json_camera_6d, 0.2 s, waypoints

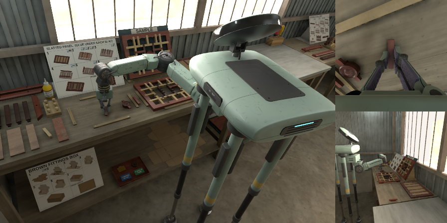R -348 -10 1282, -11 77 63, -97 7 -25, 13. Base. Camera 861, 11 -77 -63
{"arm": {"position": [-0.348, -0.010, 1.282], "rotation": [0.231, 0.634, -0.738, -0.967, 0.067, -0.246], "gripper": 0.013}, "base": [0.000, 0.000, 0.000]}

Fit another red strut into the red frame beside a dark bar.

{"arm": {"position": [-0.347, -0.019, 1.274], "rotation": [0.232, 0.634, -0.738, -0.967, 0.067, -0.246], "gripper": 0.000}, "base": [0.000, 0.000, 0.000]}
